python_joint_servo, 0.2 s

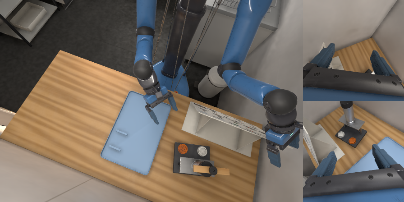R joints -20 17 104 29 -78 148, 579 82 1099, 41 66 -62, 85 -53 -1, 94. L joints 20 28 112 -29 -94 -156, 581 513 1217, 42 66 -62, 85 -53 0, 94. Torso joints 778. Base. Camera 768 49 1761, -32 -7 -95, -37 93 6
right.servo_j([-0.352, 0.298, 1.815, 0.515, -1.360, 2.580])
right.gripper.move(0.094)
left.servo_j([0.351, 0.482, 1.958, -0.502, -1.648, -2.730])
left.gripper.move(0.094)
torso.move(0.778)
base.move(0.000, 0.000, 0.000)

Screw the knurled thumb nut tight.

finish()
